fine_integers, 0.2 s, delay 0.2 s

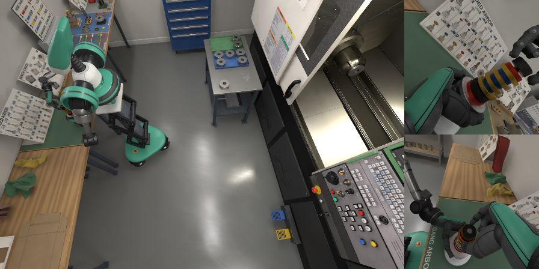R 404 -26 209, -33 13 -93, 38 92 -1, 25, tips 15 19 125, 15 75 125, 7 44 74, -10 41 65, -22 40 59. L 405 -35 86, 31 -95 -3, -95 -31 9, 64, tips 15 -10 124, 21 -88 125, 4 -89 126, -12 -93 122, -28 -90 109. Base. Camera -684 943 1361, -4 -43 -90, -99 13 -2
40382,-2557,20851,-5468,-27288,-871,2485,1546,1937,12461,1506,7476,12524,651,4368,7395,-990,4071,6487,-2161,3952,5855,40482,-3499,8565,14911,-9865,13578,6419,1456,-966,12402,2089,-8829,12547,434,-8941,12552,-1247,-9257,12177,-2773,-9042,10872,0,0,0

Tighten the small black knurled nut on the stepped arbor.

40285,-2260,21009,6157,-27174,1099,2503,1557,1972,12463,1506,7471,12521,651,4378,7366,-992,4075,6559,-2062,3950,5943,40504,-3374,8628,14948,-9839,13511,4918,1918,-2646,12238,2069,-8196,12564,397,-8672,12516,-1257,-9013,12192,-2557,-9190,10789,4,-2,1
